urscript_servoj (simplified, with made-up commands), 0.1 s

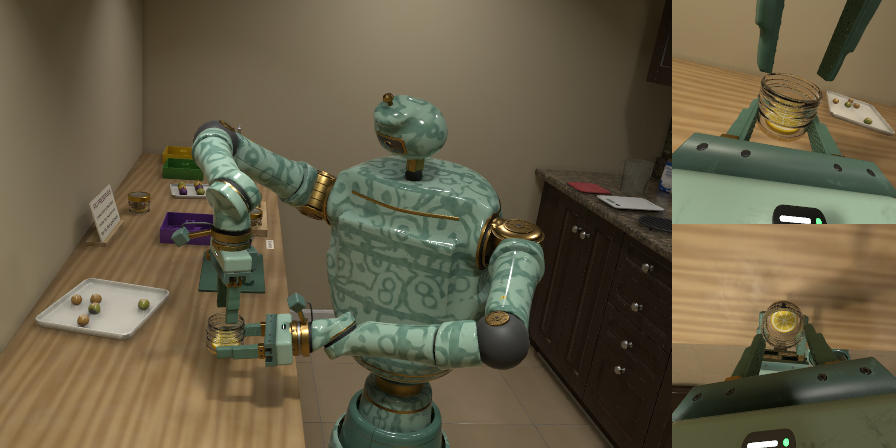R joints 131 23 -116 84 149 -99 119, 539 -128 1066, 1 -1 -100, -59 -81 0, 55. L joints 90 19 -104 104 -12 -38 -64, 541 -128 998, 57 -81 -12, -82 -58 1, 62. Torso joints 278. Base. Camera 1353 542 1596, -82 -47 -32, -52 85 10
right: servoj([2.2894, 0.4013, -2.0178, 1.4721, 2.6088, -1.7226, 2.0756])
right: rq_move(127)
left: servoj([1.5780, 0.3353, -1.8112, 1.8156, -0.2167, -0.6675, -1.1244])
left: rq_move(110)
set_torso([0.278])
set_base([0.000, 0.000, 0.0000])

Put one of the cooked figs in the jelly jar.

right: servoj([2.2910, 0.4073, -2.0179, 1.4788, 2.6072, -1.7210, 2.0756])
left: servoj([1.5796, 0.3318, -1.8120, 1.8165, -0.2122, -0.6723, -1.1258])
left: rq_move(134)
set_base([-0.001, -0.001, -0.0110])
